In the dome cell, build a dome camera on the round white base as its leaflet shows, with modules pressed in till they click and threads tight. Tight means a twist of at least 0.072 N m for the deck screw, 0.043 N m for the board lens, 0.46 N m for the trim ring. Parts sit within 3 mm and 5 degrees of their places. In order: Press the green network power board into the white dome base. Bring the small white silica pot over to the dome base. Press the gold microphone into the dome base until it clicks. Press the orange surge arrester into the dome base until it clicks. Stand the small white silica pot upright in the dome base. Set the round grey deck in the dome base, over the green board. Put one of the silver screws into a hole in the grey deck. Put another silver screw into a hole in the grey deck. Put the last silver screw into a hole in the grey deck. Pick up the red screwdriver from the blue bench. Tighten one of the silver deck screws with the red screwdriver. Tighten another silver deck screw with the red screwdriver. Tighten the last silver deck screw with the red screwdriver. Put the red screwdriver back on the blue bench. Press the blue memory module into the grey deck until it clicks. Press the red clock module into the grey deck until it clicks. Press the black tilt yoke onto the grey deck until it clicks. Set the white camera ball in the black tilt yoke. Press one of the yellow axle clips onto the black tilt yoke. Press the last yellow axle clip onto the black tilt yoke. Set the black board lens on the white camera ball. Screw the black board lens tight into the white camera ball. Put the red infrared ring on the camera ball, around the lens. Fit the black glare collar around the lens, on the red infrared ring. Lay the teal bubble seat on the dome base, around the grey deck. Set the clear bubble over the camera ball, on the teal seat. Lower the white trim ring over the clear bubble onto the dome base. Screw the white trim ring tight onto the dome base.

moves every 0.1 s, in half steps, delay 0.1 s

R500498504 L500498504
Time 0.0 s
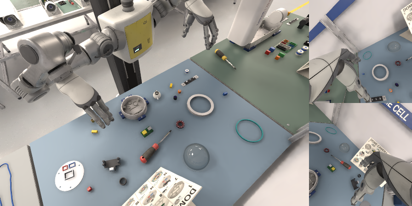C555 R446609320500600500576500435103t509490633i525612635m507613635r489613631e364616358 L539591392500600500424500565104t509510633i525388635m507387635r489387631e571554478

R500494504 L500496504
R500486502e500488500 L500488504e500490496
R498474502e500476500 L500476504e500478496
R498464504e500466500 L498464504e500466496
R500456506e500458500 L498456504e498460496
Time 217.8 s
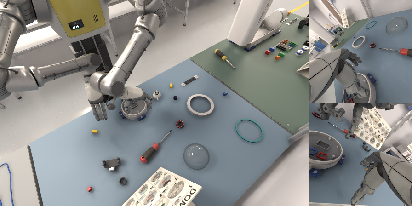C555 R425662358495599490532492406103t509490633i524612635m507612635r489614632e367576330 L476653349500600500404500472082t511497634i525397636m507401635r489457572e494566406

R432440426508480496500e336410502 L538510434496560500500t502489500i500510500m500511500
R432438424508480498500e332418520 L540508434494560500500t502489500i500511500m500511500
R436442428508480498500 L540508434494560500500t501496500i500511500m500505500
R446446436506482498500 L540510436494560500500t500498500i500510500m500505500
R456456448506486498500 L540510438494556502500t500498500i500505500m500502500
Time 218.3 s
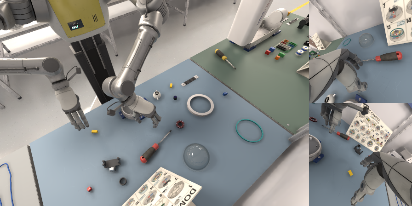C555 R409647339499600496548497413103t509490633i524612635m507612635r489614632e328554332 L485656331499600498403500524051t513482634i526413635m507417635r489457572e496565408

R464464458506490498500 L536508446494550502500i500503500
R474474468504492498500 L530506454494542502500t500501500
R482482480 L522504464494534502500t500495500i500504500m500503500r500500499
R490490492500498500500 L518502474496524502500t500500501i500501500m500501500
R496494498 L512502486496516500500t500498500i500501500
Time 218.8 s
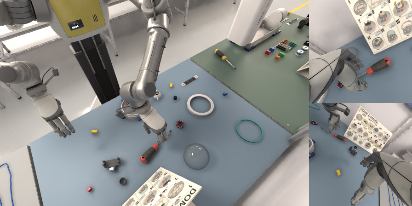C555 R400639328500600500557500418103t509490633i524612635m507612635r489614632e309545341 L494658316497600497423499564044t514480634i526420635m507420635r489457571e500570410

L506500494496510500500i500499500m500499500
Lt500499500i500499500m500499500r500500501
hold
hold
hold
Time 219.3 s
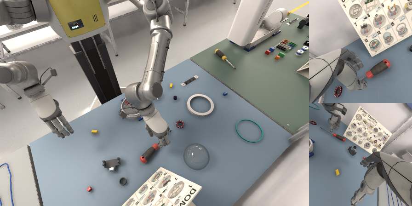C555 R399639327500600500557500418103t509490633i524612635m507612635r489614632e309545341 L495659314496600496427500568044t514479634i526420635m507419635r489457572e501571411

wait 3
R504498506
hold
hold
L500500500
L496512488
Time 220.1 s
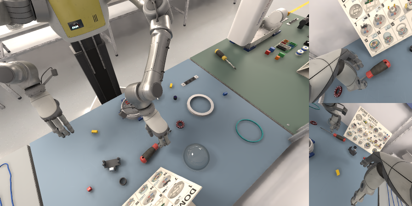C555 R400639328500600500557500418103t509490633i524612635m507612635r489614632e309545341 L495659314496600496427500568044t514479634i526420635m507419635r489457572e501571411

L490526476
L490538478500498502500
L494540488
L498534498
L500522502
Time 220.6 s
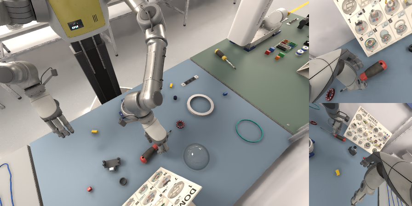C555 R400639328500600500557500418103t509490633i524612635m507612635r489614632e309545341 L494666309495600496426499567044t514479634i526419635m507419635r489457572e494579407

L498510504
L500502504
hold
L500498504
Lt500498500i500502500m500501500
Lt501495500i500505500m500505500
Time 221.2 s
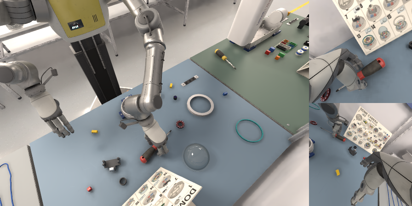C555 R400639328500600500557500418103t509490633i524612635m507612635r489614632e309545341 L493670309495600496426499567044t514479634i526419635m507419635r489457572e492582407

Lt501495500i500505500
Lt501495500i500505500m500505500
Lt501496500i500505500m500505500
Lt501496500i500505500m500505500
Lt501496500i500505500m500505500
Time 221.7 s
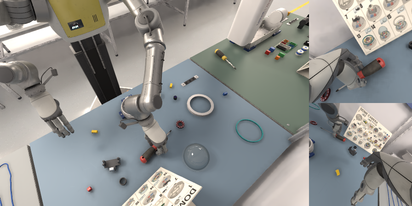C555 R400639328500600500557500418103t509490633i524612635m507612635r489614632e309545341 L493670309495600496426499567028t515472634i526428635m507428635r489457572e492582407

Lt501496500i500505500m500505500
Lt501496500i500505500m500505500
Lt500499500i500501500m500501500
Lt500494499i499502499m500502499r500500499
Lt501489497i499504498m500503498r500500497
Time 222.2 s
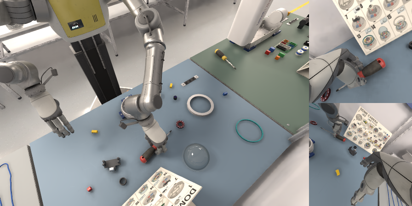C555 R400639328500600500557500418103t509490633i524612635m507612635r489614632e309545341 L493670309495600496426499567024t515471635i526431636m507431636r489457572e492582407

Lt501488497i499506498m500505498
Lt501489497r500500497
Lt501489497i499507498m499506498r500500497
Lt501489497r500500497
Lt501489497r500500497
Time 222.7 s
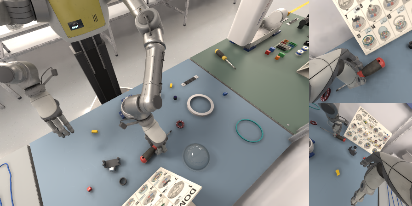C555 R400639328500600500557500418103t509490633i524612635m507612635r489614632e309545341 L493670309495600496426499567021t515469634i525431635m507431635r489456567e492582407

R502498506502500498500t501504501i500499500m500498500r500498500 L500496504t501489497m500506498r500500497
R514492514504500494500t501507501i500495500m500495500r500494500 L500488504t501489497r500499497
R528484522506500490500t502510501i500493500m500491500r500491500 L500476506t500489497r500499497
R546476536510500484500t502510500i501493499m500490500r500490500 L500460518498502502500t500489498r500499497
R560472546516498478500t502510500m500489500r500490500 L498446536496504504500t500489498r500499498
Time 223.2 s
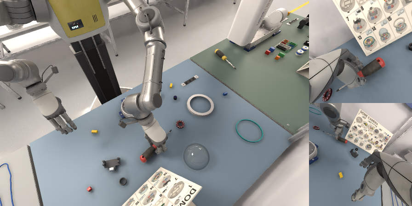C555 R404637331505600503557500418090t510498634i524604637m507606635r489606632e310545341 L493667309495600496426500568021t515469634i525431635m507431635r489456562e493580407

R572468554518498474500t502510500i501495499m500489500r500489500e528502486 L496440566490504508500t500489497
R576466558518500474500t502510500i500493500m500489500r500489500e536502484 L490442596486506514500t500488497i500506499r500498499
R578464560518500472500t502511500i500490500m500489500r500489500 L490446614484508518500t500488497
R578466558520500472500t501503500i500489500m500495500r500496500 L490450620486510520500t500488497
R576466556520500472500t500503500i500495500m500495500r500495500 L488452620486510520500t500488497
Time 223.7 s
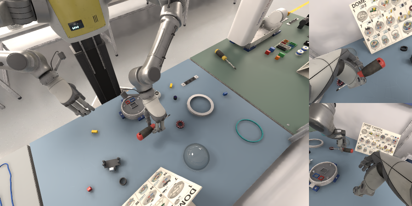C555 R424628345528594519557500418060t513514634i525592635m507588635r489589632e317546338 L491653329485598484430501571021t515469634i526432636m507431635r489453560e515563421

R574468556520500472500t500502500i500495500r500496500 L486454620486510520500t500488497
R576468558520500470500t500503500i500498500m500499500 L488456620486510520500t500488497
R576468558520498470500t501516498i499490499m500495499e552532482 L488458620486510520500t500488497
R576468556518500472500t500501500i500498500m500499500 L488458620486510522500t500488497
R572470554518500474500 L488458618486510522500t500489497
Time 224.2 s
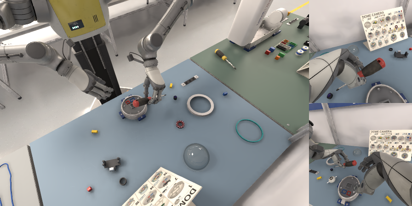C555 R445619360550579535558500418044t514523634i525582635m507584635r489585632e328552333 L487641359468590472436501577021t515469634i526432636m507431635r489453560e535556450

R564474550516500476500 L490462606488508520500t500489497
R554476542514500478500 L490468592490508516500t500488497
R540482532510500482500 L490474574492506514500t500488497
R530486524508500486500 L492480556494506510500t500488497
R520490516506500490500 L492484538496504508500t500488497
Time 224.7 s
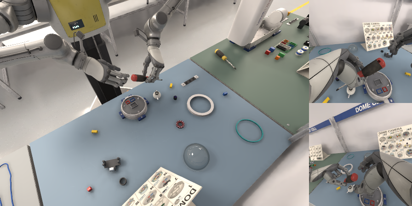C555 R461613371563564544558500418051t513517634i525584635m507584635r489585632e339563329 L485632383453581465441501581021t515469634i526432636m507431635r489453560e543554479

R512494510 L494490524t500488497
R504498506502500498500 L498496512500502502500t500488497
L498498504t500489497
Lt500489497
Lt500488497
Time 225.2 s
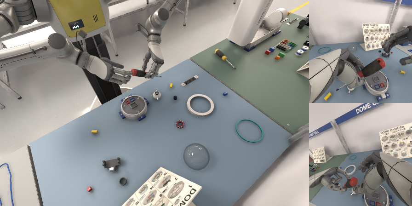C555 R464612373565561546558500419051t513517634i525584635m507584635r489585632e342566329 L484630387451580465443500582021t515469634i526432636m507431635r489453560e544553486

Lt500488497
Lt500489497
Lt500489497
Lt500489497
R496498500 L496498500t500489497
Lt500489497
R496498500 Lt500489497
Lt500489497
Lt500489497
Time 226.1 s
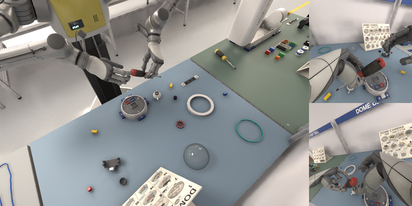C555 R463612373565561546558500419051t513517634i525584635m507584635r489585632e341566329 L484630387451580465443500582021t515469634i526432636m507431635r489453560e544553486

Lt500489497
R502504506500502498500 Lt500489497
R512516514498504498500 Lt500489497
R524528522498504498500e542538498 Lt500489497
R534536528498504498500 Lt500489497
R536534528 Lt500489497
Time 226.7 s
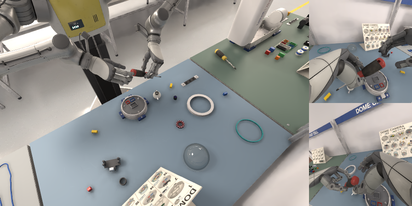C555 R466615375566560545556499417051t513517634i525584635m507584635r489585632e346571329 L484630387451580465443500582021t515469634i526432636m507431635r489453560e544553486

R532530526 Lt500489497
R524522520 Lt500489497
R516516514 Lt500489497
R508510510 Lt500489497
Lt500489497
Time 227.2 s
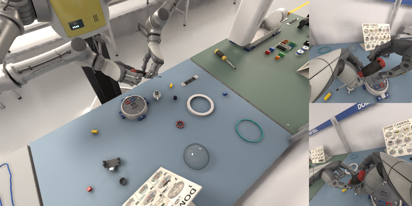C555 R474623380567560543556498417051t513517634i525584635m507584635r489585632e357582330 L484630387450580465443500582021t515469634i526432636m507431635r489453560e544553486

Lt500489497
Lt500489497
Lt500489497
Rt500503500i500496500m500497500r500496500 Lt500489497
Rt501505500i500495500m500495500r500495500 Lt500489497
Ri500495500r500494500 Lt500489498
Rt501504500i500495500m500495500r499494500 Lt500489498
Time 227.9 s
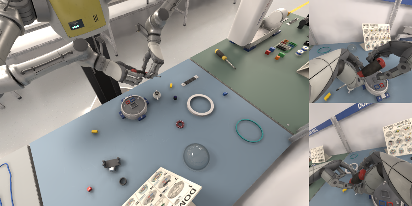C555 R475623381567560543555498417046t513519634i525581635m507582635r489582632e357582330 L484630387450580465443500582021t515469634i526432636m507431635r489453560e544553486

Rt501504500i500495500m500495500r499494500 Lt500489497
Ri500495500m500495500r500494500 Lt500488497
Rt501504500i500495500m500495500r500494500 Lt500489497
Rt501504500i500495500m500495500r500494500 Lt500489497i499506498
Rt501504500i500495500m500495500r500494500 Lt500489497
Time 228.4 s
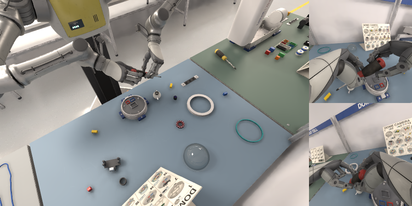C555 R475623381567560543555498417032t514525634i525574635m507574635r489573632e357582330 L484630387450580465443500582021t515469634i526432636m507431635r489453560e544553486

Rt500499500i500495500m500499500r500494500 Lt500489497
Rt500503499i500498499m500499499r500497500 Lt500488497
Rt501511498i499495499m500497499 Lt500488497
Rt502518496i499493498m500496499 Lt500488497
Rt501514497i499494498 Lt500488497
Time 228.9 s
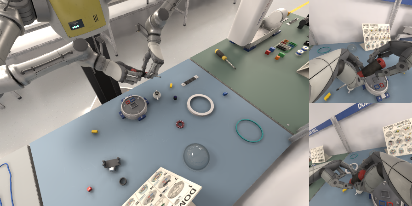C555 R475623381567560543555498417028t515527634i525570635m507572635r489566632e357582330 L484630387450580465443500582021t515469634i526432635m507431635r489453560e544553486

Rt501513497i499492497m499494498r500499500 Lt500488497
Rt501512497 Lt500488497
Rt501513497 Lt500488497
Rt501513497i499492498 Lt500489497
Rt501513497 Lt500489497
Rt501513497 Lt500494499i499503499m500503499
Rt501513497 Lt500500501i500501500m500501500
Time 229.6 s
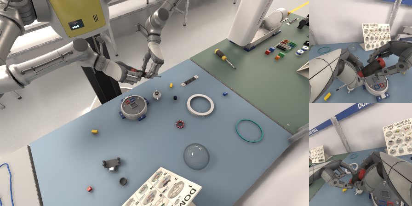C555 R475623381567560543556498417026t515528634i525570635m506571635r489565632e357582330 L484630387450580465443500582021t515469634i526432635m507431635r489453560e544553486

Rt501513497 Lt500501500i500499500m500499500
Rt500513497
Rt500513497 Lt500501499i500499499m500499499
Rt500513497 Li500499500m500499500
Rt500513497 Lt499505500i500495500m500495500
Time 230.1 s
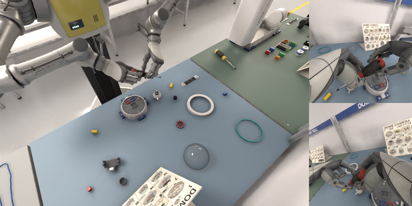C555 R475623381567560543555498417026t515528634i525570635m506571635r489565632e357582330 L484630387450580465443500582025t515471634i526430635m507430635r489453560e544553486

Rt500513497 Lt499507500i500491500m500492500r500502505
Rt500513497 Li500491500m500492500
Rt500513497m501495499 Lr500501506
Rt500513497 Lr500501506
Rt500513497 Lr500501505
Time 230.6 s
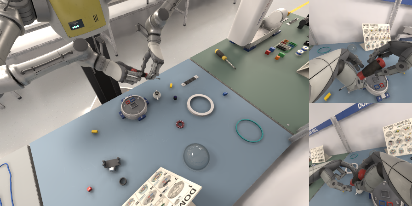C555 R475623381567560543555498417026t515528634i525570635m506571635r489565632e357582330 L484630387450580465443500582041t514478634i526421635m507421635r489455565e544553486

Rt500513497 Lr500501504
Rt500513497
Rt500513497
Rt500513497
Rt500513497
Rt500513497 L502488506
Rt500513497 L514470514
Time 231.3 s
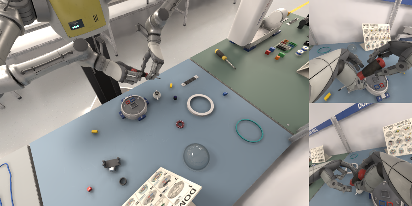C555 R475623381567560543555498417026t515528634i525570635m507572635r489565632e357582330 L484630387450580465443500582042t514478634i526420635m507420635r489456571e544553486

Rt500513497 L534456528502500496500
Rt500513497 L554450544508502490500e484426560
Rt500513497 L572464558514506478500e478420564
Rt500513497 L584488568522508466500
R498494498498496504500t500513497 L584514570528510458500
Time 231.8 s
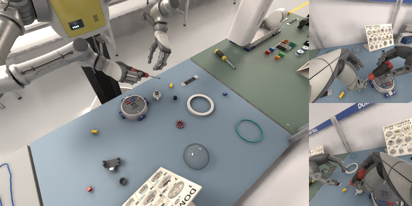C555 R475623381567560543556498417026t515528634i525570635m507572635r489565632e357582330 L496622396457585470444501583042t514478634i526420635m507420635r489456571e541540499

R498486496492490512500t500513497 L572530566530512458500
R496474492482482522500t500514497 L546544558526512460500
R496462492474474532500t500515496i499491498 L518554550522510464500
R494450488464466540500t500517496i498490498m499494498 L480562538518510468500
R492440486452458546500t500519495i498489497m499493498 L444570524514512476500
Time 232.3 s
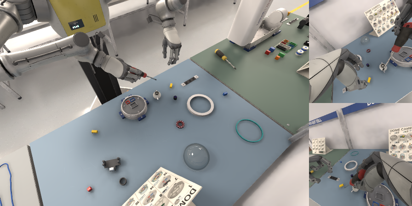C555 R474620380552574543565498424026t515528634i525570635m507572636r489565632e361564329 L512631412487599493452500588042t514478634i526420635m507420635r489456571e539535505

R490438486444452546500t500519495 L420566510508510484500e518540392
R490444490442448542500t500518495 L414558502504508492500e510548386
R490462492446444532500t500518495 L422546498502506496500
R492484496456442520500t500518495 L434534496500504498500
R494510498470446510500t500518495 L450524496500504498500
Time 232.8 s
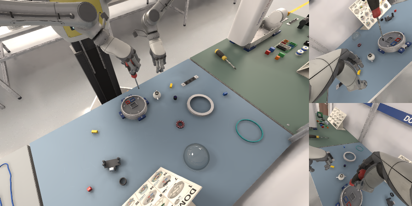C555 R470608375507599512592498460026t515529634i525570636m506571636r489565632e372529338 L496647416499600500459500591042t514478634i526420635m507420635r489456571e542546482

R494532498486452504500t500518495 L468514498
R494542500498462502500t500518495 L482508500500502500500
R496542500500476500500t500518495 L492502500
R498534502500486498500t500518495
R498524504t499518495
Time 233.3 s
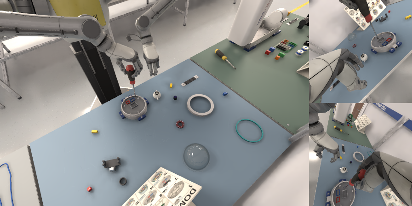C555 R470615374500600499600500498026t515529634i525570636m506571636r489565632e373534336 L488651415500600500461500592042t514478634i526420635m507420635r489456571e542552473

R496512502t499518495
R496504502t499518495
Rt499518495
Rt499518495
Rt499518495
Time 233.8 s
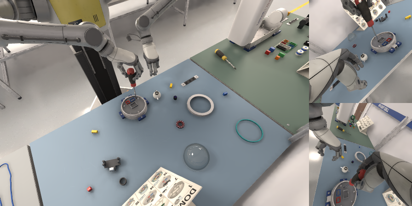C555 R470619374501600500600499501026t515528634i525570636m506571636r489565632e373537335 L488651415500600500461500592042t514478634i526420635m507420635r489456571e542552473

Rt499518495
Rt499518495
Rt499518495
Rt499518495
Rt499518495
Rt498518495
Rt498518495m501493497
R498504500502500500500t498518495
R498514500t498518495
R496522500502500498500t498518495
R496518502t498518495
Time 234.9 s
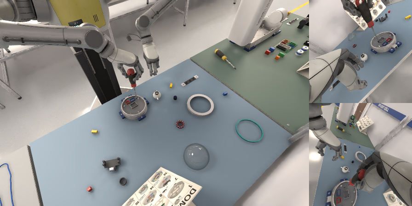C555 R470620374501600500600499500026t515528634i525570636m507571635r489565632e373538335 L489651415500600500461500592042t514478634i526420635m507420635r489456571e542552473

R496514502t498518495
R498508502t498518495e506504500
R498506502t498518495e508502502
Rt498518495
Rt498518495
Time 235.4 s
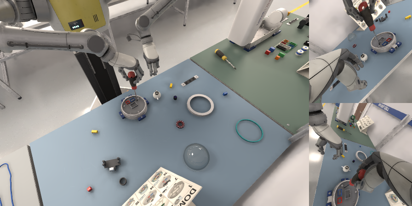C555 R470624374502600501600498500026t515528634i525570636m507571635r489565632e374540334 L488651415500600500461500592042t514478634i526420635m507420635r489456571e542552473

Rt498518495
Rt498518495
Rt498518495
Rt498518495
R496494502t498518495
R498480504t498518495
R500474510t498518495
R502480518t498518495
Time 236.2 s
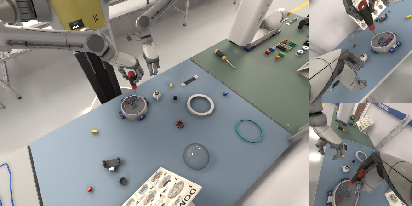C555 R470623374502600501600498500026t515528634i525570636m507571635r489565632e374539334 L489651415500600500461500592042t514478634i526420635m507420635r489456571e542552473

R502490520t498518495
R502496512t498518495
Rt498518495
Rt498518495
Rt498518495
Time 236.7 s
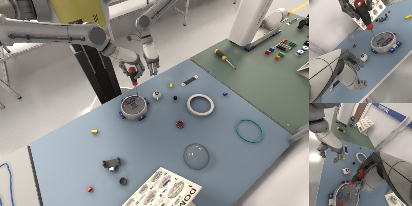C555 R471620377502600501600498500026t515528634i525570636m507571635r489565632e376537335 L489651415500600500461500592042t514478634i526420635m507420635r489456571e542552473

Rt498518495
Rt498518495
Rt498518495
Rt498518495
Rt497518495
Rt497518495
Rt497518495
R496500502t497518495
R494502502502500500500t497518495
R494504500t497518495
R496504500t497518495
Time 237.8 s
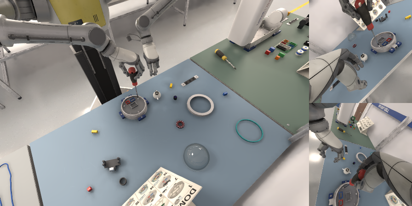C555 R471621377502600502600498500026t515528634i525570636m507571635r489565632e375538335 L489651415500600500461500592042t514478634i526420635m507420635r489456571e542552473

Rt497518495
R498502502t497518495
R498504502t497518495
R496504502t497518495
R496502502t497518495
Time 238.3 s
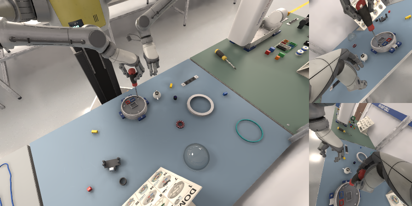C555 R470622377502600502600498500026t515528634i525570636m507571635r489565632e375539335 L489651415500600500461500592042t514478634i526420635m507420635r489456571e542552473

Rt497518495
Rt497518495
Rt497518495
R498500500t497518495
Rt497518495
Rt497518495
R496502502500510500500t497518495
R498504502500536500500t497518495
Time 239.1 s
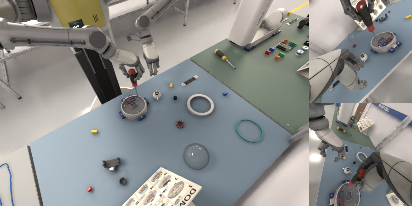C555 R470623377502600502600498500026t515528634i525570636m507571635r489565632e375539335 L489651415500600500461500592042t514478634i526420635m507420635r489456571e542552473

R498504504500564502500t497518495m499494498
R500504502500590500500t497518495i499490497
R504502500498608500500t497518495
R504502500498614500500t497518495e608502546
R502502502498614500500t497518495
